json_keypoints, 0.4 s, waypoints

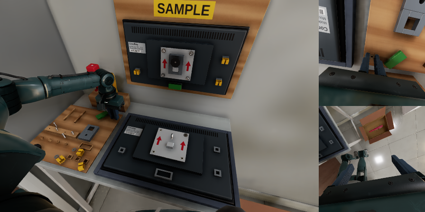R 305 -325 317, 0 0 -100, 0 -100 0, 110. L 482 435 21, 0 0 -100, -11 99 0, 15. Base. Head 24 41. Camera 106 34 532, 69 31 -66, 41 -91 0
{"right": {"points": [305.2, -324.4, 437.0, 304.9, -260.0, 316.6, 304.8, -390.0, 317.3]}, "left": {"points": [482.5, 435.7, 141.0, 480.2, 452.3, 21.0, 484.2, 418.0, 21.1]}, "base": [0.0, 0.0, 0.000], "head": [0.419, 0.720]}

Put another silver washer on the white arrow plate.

{"right": {"points": [305.4, -324.1, 436.9, 305.1, -259.7, 316.6, 305.0, -389.7, 317.2]}, "left": {"points": [472.3, 304.8, 213.1, 470.1, 320.6, 93.0, 473.9, 287.4, 93.2]}}
